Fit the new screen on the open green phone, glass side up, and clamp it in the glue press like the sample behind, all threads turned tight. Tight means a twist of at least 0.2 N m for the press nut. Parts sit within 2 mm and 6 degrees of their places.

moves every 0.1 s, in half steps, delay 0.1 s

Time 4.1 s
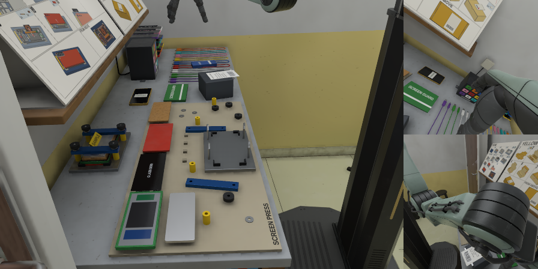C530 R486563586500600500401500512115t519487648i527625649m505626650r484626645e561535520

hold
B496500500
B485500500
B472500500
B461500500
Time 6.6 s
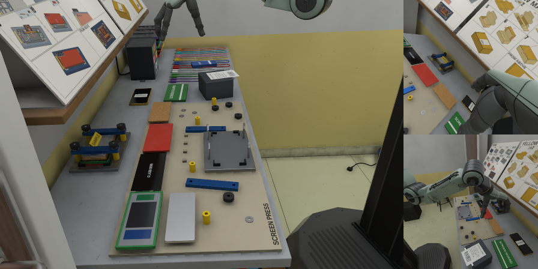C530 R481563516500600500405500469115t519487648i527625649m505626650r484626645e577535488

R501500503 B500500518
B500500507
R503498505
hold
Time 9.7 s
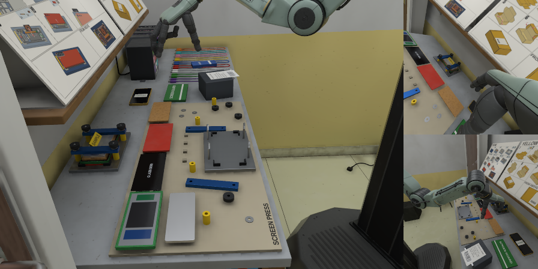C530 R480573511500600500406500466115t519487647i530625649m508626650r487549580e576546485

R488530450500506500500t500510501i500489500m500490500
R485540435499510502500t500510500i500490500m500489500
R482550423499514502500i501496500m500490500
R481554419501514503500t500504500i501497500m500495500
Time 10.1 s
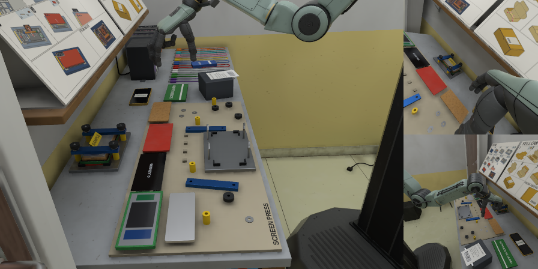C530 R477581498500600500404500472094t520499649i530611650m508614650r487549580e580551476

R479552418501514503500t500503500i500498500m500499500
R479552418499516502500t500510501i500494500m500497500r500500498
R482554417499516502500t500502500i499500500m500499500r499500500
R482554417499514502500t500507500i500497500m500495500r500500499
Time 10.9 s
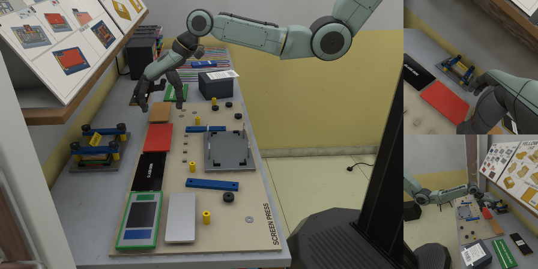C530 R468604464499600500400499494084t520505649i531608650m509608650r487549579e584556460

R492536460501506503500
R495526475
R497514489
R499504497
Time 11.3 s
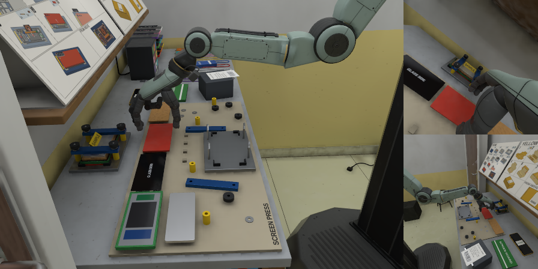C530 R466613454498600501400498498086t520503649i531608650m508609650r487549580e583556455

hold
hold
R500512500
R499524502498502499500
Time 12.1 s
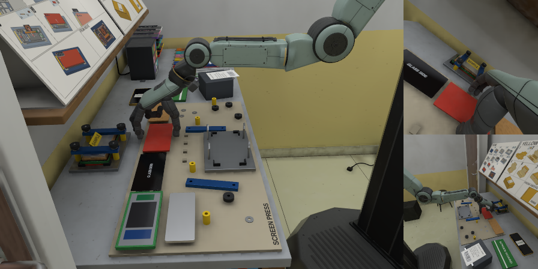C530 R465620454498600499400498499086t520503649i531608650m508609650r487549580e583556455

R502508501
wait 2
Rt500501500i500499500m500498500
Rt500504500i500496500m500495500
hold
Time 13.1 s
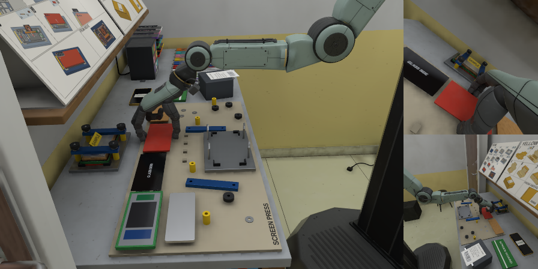C530 R466621454498600500400498499075t520508649i531602650m508602650r487549580e583556455

Rt500499500i500495500m500501500
Rt500502500i500499500m500499500
Rt500507500i500499500m500497499r500500498
Rt500512500i500497500m500495499r500500496
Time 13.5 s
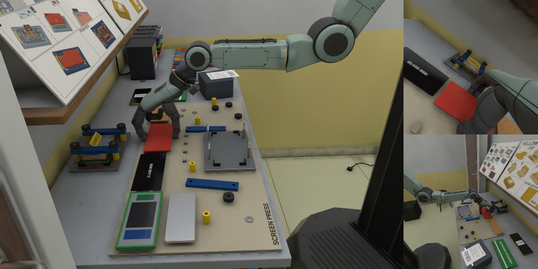C530 R466621454498600500400498499074t520507649i531600650m508601650r487549580e583556455

hold
Rt500511500i500495500m500494500r500500496
Rr500500497
Rr500500497
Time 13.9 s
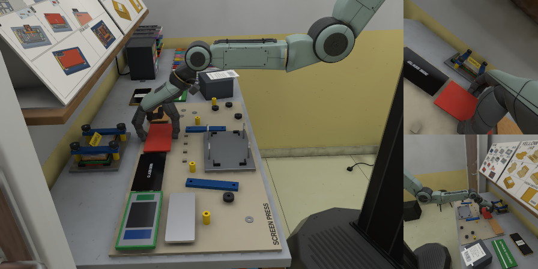C530 R466621454498600500400498499072t520509649i531600650m508600650r487549574e583556455

Rr500501497
hold
R500498500t501511500r500501497
R501490498
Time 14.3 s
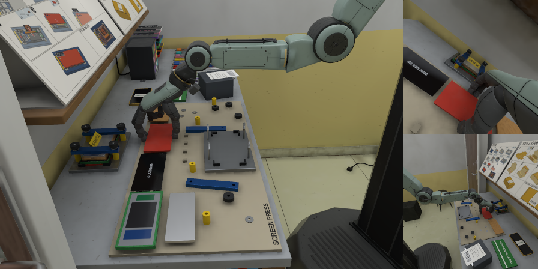C530 R466621454498600500400498499072t520509649i531600650m508600650r487550571e583556455

R505480497i499495500r500501497
R519470493
R536464486
R553460479r500501499
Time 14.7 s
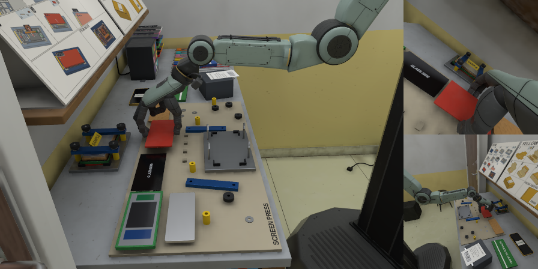C530 R470615452497600500400497499072t520509649i531600650m508600650r487551568e588558455

R565460474
R577456469500498500500
R586454466
R591454463
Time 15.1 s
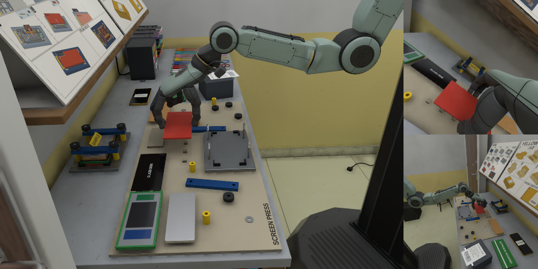C530 R486605446496600500400496499072t520509649i530600650m508600650r487552568e603564453

R592456462
R594470462
R594490462
R575526469
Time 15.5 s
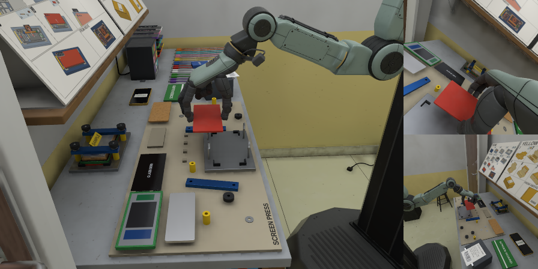C530 R504598439496600500400496499072t520509649i530600650m508600650r487552568e616567452

R553560477
R531570487
R512562495
R505548497
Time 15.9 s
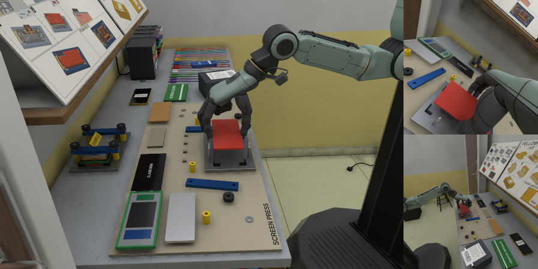C530 R515612434497600500400497499072t520509649i530600650m508600650r487552568e631568453

R503532499
hold
R500502500
hold
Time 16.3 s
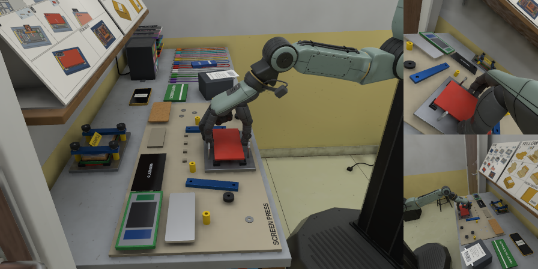C530 R515616434497600500400497499072t520509649i530600650m508600650r487552568e631568453

hold
R500502500
R499506502502500501500
R499506502
R500504500
R500504500
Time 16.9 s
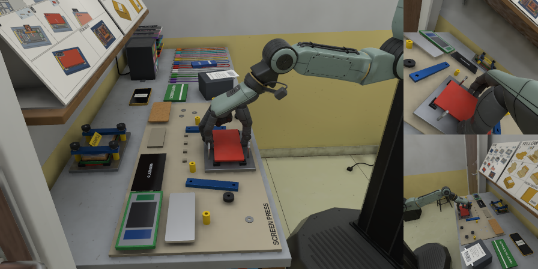C530 R515617434497600500400497499072t520509649i530600650m508600650r487552568e632568453

R500504500
R500502500
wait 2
Rt500506500i500498500m500497499
Rt500501500i500499500m500499500
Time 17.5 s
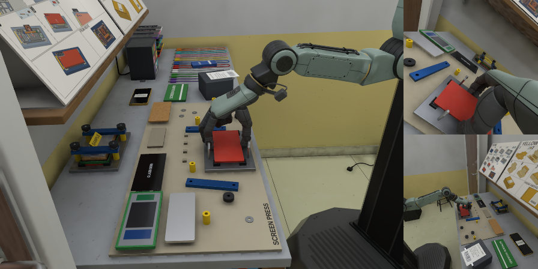C530 R515618434497600500400497499072t520509649i530600650m508600650r487552568e632568453

Rt500499500i500501500m500501500
Rt500499500
Rt500499500i500501500m500501500
Rt500499500i500502500m500502500
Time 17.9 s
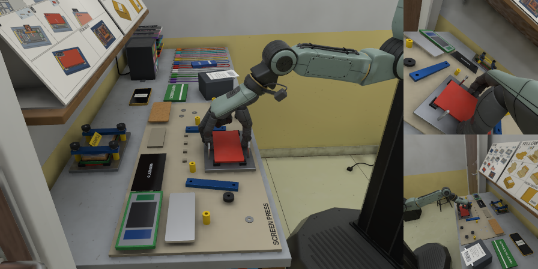C530 R515618434497600500400497499075t520507649i531601650m508601650r487552568e632568453

Rt500495500i500505500m500505500r500500501
Rt500495500i500507500m500508500r500498505
Rt500497500r500499506
Rr500499506
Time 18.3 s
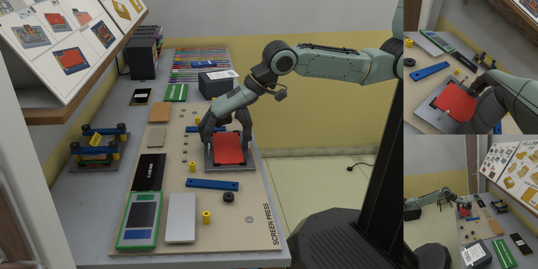C530 R515618434497600500400497499085t520503649i531607650m508607650r487550570e632568453

Rt500501500r500499506
Rr500499505
Rr500499504
hold
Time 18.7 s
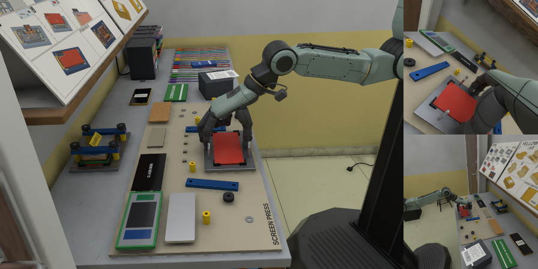C530 R515618434497600500400497499086t520503649i531608650m508609650r487549578e632568453

hold
R494488492r500500501
R487476481
R468476461
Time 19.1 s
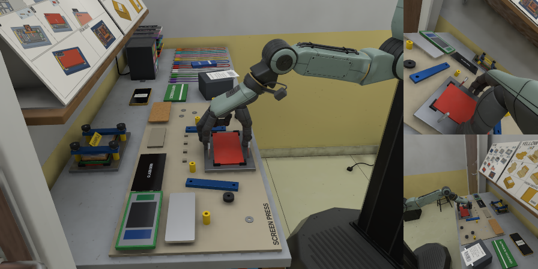C530 R514616433497600500400497498086t520503649i531608650m508609650r487549579e631568453

R454484440
R444488426
R439492420
R437492420
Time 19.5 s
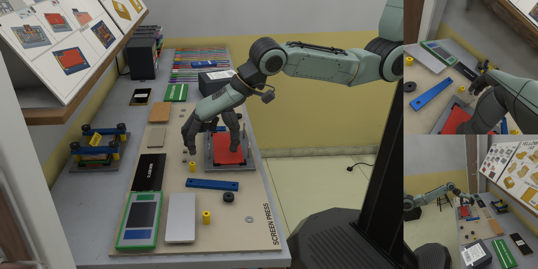C530 R503613419497600501400497499086t520503649i531608650m508609650r487549580e619568449

R439492420
R440494418
R438494418
R437494420497500501500
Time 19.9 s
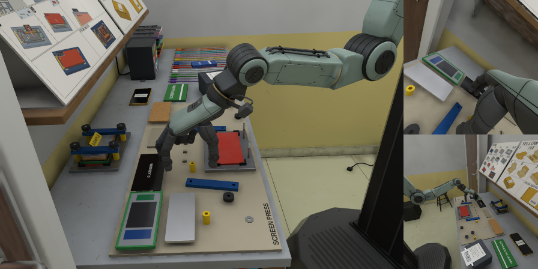C530 R490612401497600501400497499086t520504649i531608650m508609650r487549580e602563441

R437494420
R439494420
R440494423
R445498428
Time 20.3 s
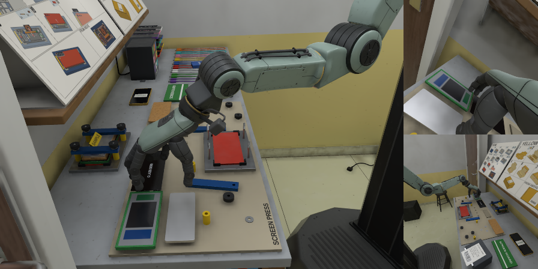C530 R474610381498600500400498499086t520504649i531608650m508609650r487549580e582551426

R452502439
R466506454
R477508472
R489508488
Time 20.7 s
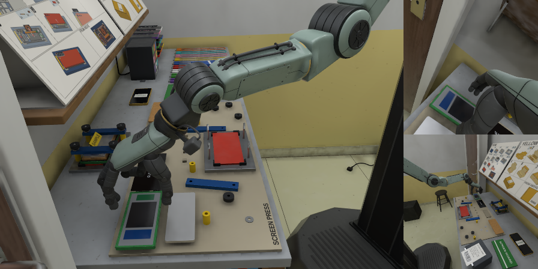C530 R466611370497600500400497499086t520504649i531608650m508609650r487549580e571540417

hold
hold
hold
hold
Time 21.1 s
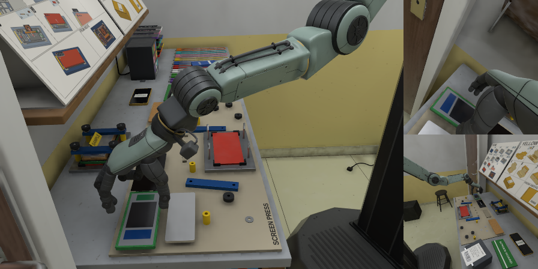C530 R465612369497600500400497499086t520504649i531608650m508609650r487549580e570539417

R497510501
R497520501
R497522501
R497522501
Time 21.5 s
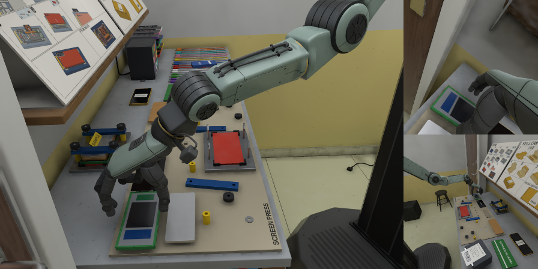C530 R465615370497600500400497499086t520504649i531608650m508609650r487549580e570538417

R497516501
R498510499
R500506500
R500504500
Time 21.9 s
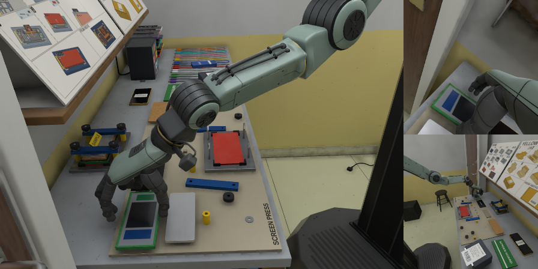C530 R465618370497600500400497499086t520504649i531608650m508609650r487549580e568536416

R497502501
R496500501
R496500501
R494500500
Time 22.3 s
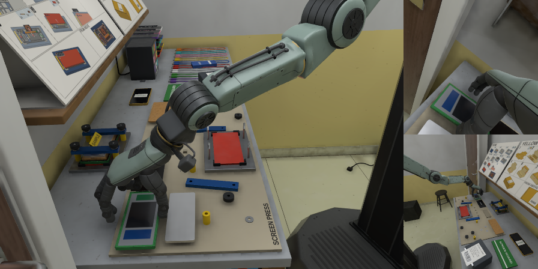C530 R464618370497600500400497499086t520503649i531608650m508609650r487549580e567535415

R494500500
R494500500
R494500500t499501500
R496500501t499502500
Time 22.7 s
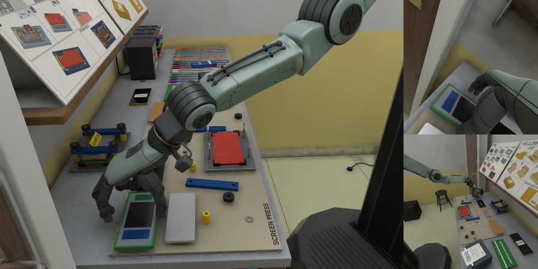C530 R463618370497600500400497499087t520502649i531608650m508609650r487549580e565533415

hold
hold
hold
R504500499
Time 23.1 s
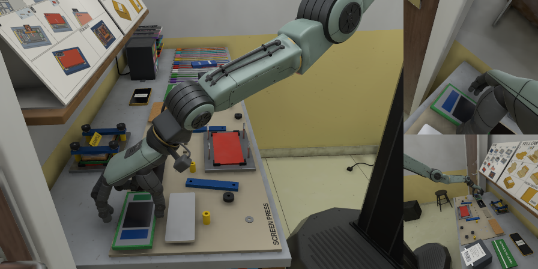C530 R462618370497600500400497499086t519503649i531608650m508609650r487549580e565533415

hold
R504500499
R504500501t501500500
hold
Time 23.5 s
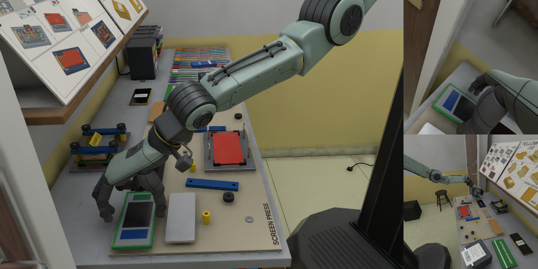C530 R463618370497600500400497499085t519504649i531608650m508609650r487549580e566534415

hold
hold
R500504500
R500508500501500498500
R500510500
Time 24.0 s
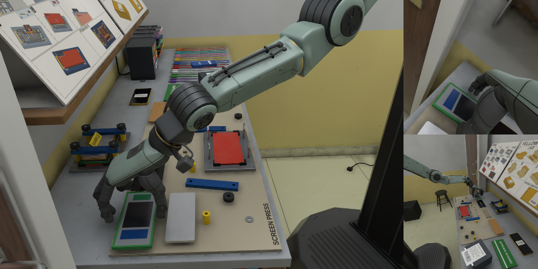C530 R463619370497600500400497499086t520504649i531608650m508609650r487549580e565533415

R500510500
hold
hold
R502500501500498500500
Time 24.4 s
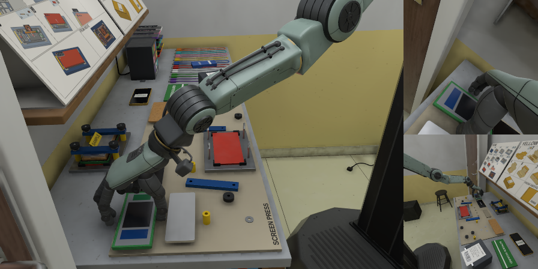C530 R463621370498600500400498499086t520504649i531608650m508609650r487549580e564532414

hold
hold
Rt500501500m500499500
Rt500505500i500497500m500495500
hold
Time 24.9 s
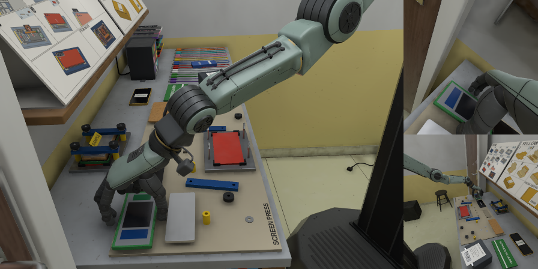C530 R464621370498600500400498498085t520504649i531608650m508609650r487549580e565533415

Rt500504500i500496500m500495500
Rt500499500i500496500m500495500
Rm500495500
Ri500496500m500495500
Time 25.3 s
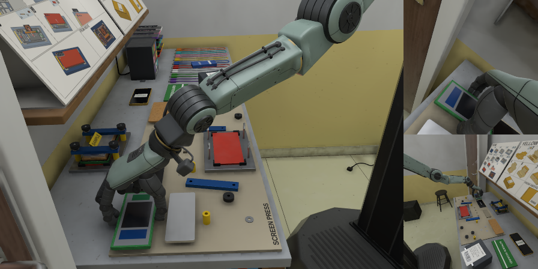C530 R464621370498600500400498498076t520507649i531603650m508602650r487549580e565533415

Ri500496500m500495500
Ri500496500m500500499
Ri500496500
Ri500496500
Rt500503500i500499500m500498500
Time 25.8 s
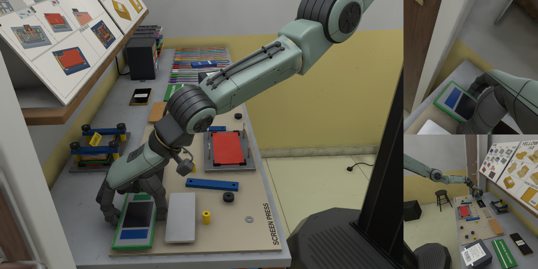C530 R463621370498600500400498498075t520505649i531598650m508600650r487549580e565533415

Rt500508500i500498500m500496500r500500498
Rt500512500i500497499m500494499r500500496
Ri500496499
Rt501512500i499494499m500494499r500500496
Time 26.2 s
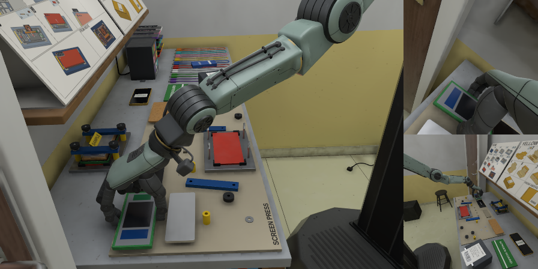C530 R464621370498600500400498498072t519507649i531598650m508598649r487549577e565533415

Rr500500497
Rr500500497
Ri500494500r500501497
R500498500
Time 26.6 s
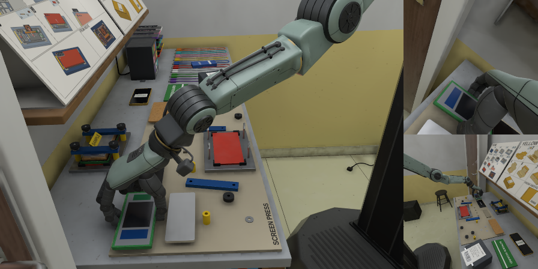C530 R464621370498600500400498498072t520507649i530598650m508598649r487549573e565532415

R500490500r500501497
R503480505
R510474514r500501497
R519474525
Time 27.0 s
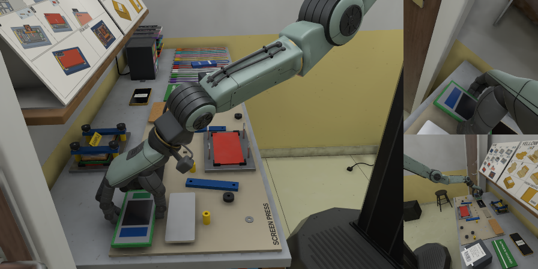C530 R464618370498600500400498498072t520507649i531598650m508598649r487550570e566535416

R527474534
R532476539
R537478543r500501499
R543476551
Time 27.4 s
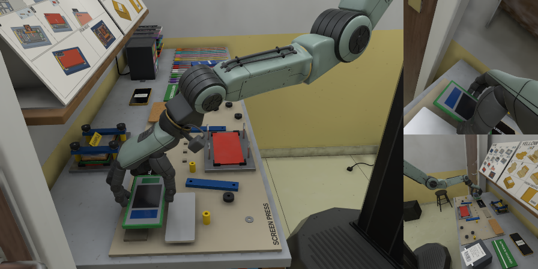C530 R470612378497600500400497498072t520507649i531598650m508598649r487551568e579549425

R545476558
R551474566500502500500
R557470572
R560470575
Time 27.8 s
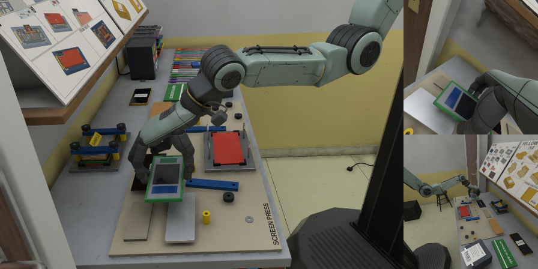C530 R481606392497600500400497499072t520507649i531598650m508598649r487552567e593559435

R560470575
R560470577
R560470577
R560472577
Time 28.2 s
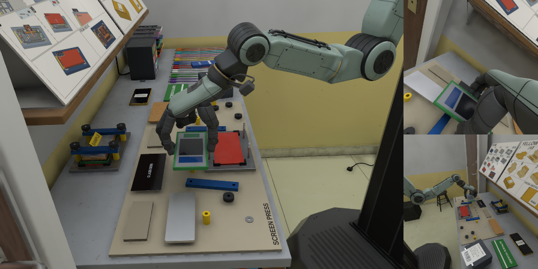C530 R495599409496600499400496498072t520507649i531598650m508598649r487552567e607565444

R560474577
R560492577
R558518575
R546544560
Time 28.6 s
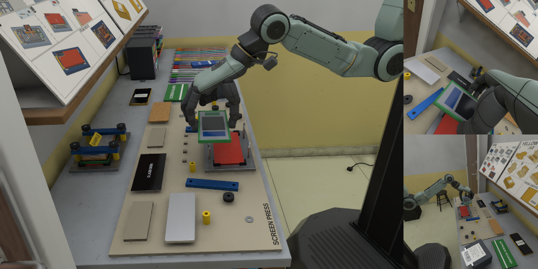C530 R508596426497600499400497498072t520507649i531598650m508598649r487552567e622568451

R530564539
R516568522
R507560511
R503546503
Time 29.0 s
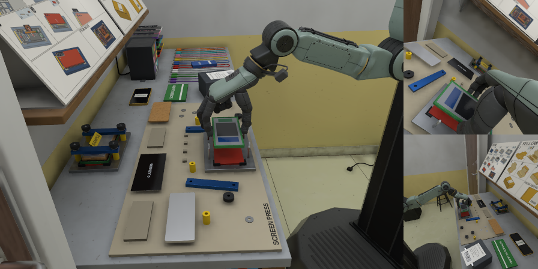C530 R514610434497600500400497498072t520507649i531598650m508598649r487552567e630568453

R502532501
R502516501
hold
hold
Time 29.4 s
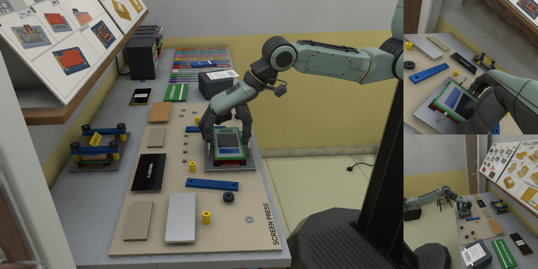C530 R515616434497600500400497499072t520507649i531598650m508598649r487552567e631568453

R498502499
R498504499503500499500
R498504499
R500504500
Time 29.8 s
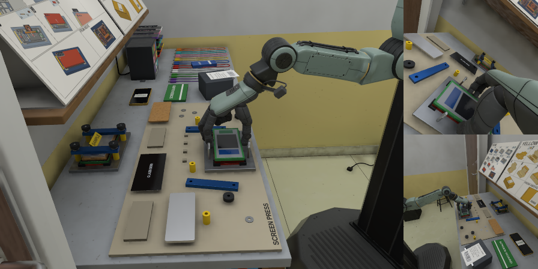C530 R515617434498600501400498499072t520507649i531598650m508598649r487552567e631568453

R499506502
R499506502
R500502500
hold
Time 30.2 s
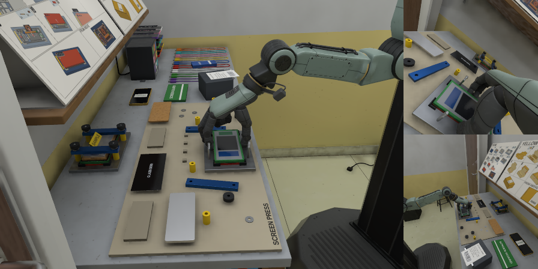C530 R515618434498600501400498499072t520507649i531598650m508598649r487552567e631568453

R500500500
hold
Rt500509500i499496500m500496500
Rt500503500i500499500m500499500
Rt500499500i500501500m500501500
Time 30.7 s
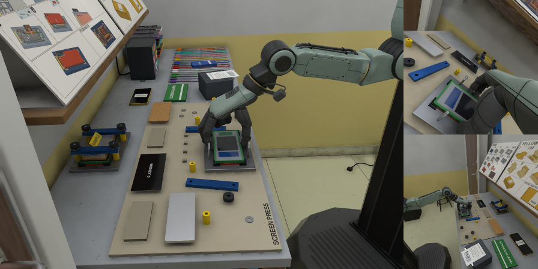C530 R515618434498600501400498499072t520507649i531598650m508598650r487552567e631568453

hold
Rt500499500i500501500m500501500
Rt500499500i500501500m500501500
Rt500497500i500503500m500503500
Rt500494500i500508500m500508500r500499503
Rt500496500i500508500m500508500r500499506
Rt500499500i500506500m500506500r500499506
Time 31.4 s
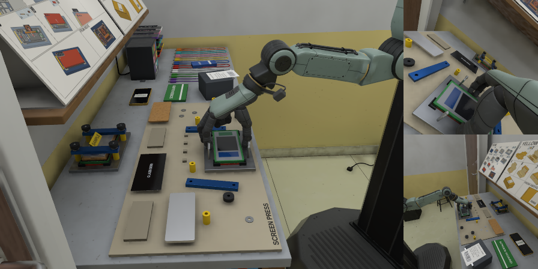C530 R515618434498600501400498499084t520501649i531605650m508605650r487551569e631568453

Rt500502500r500499507
Rt500503500r500499506
Rr500498505
hold
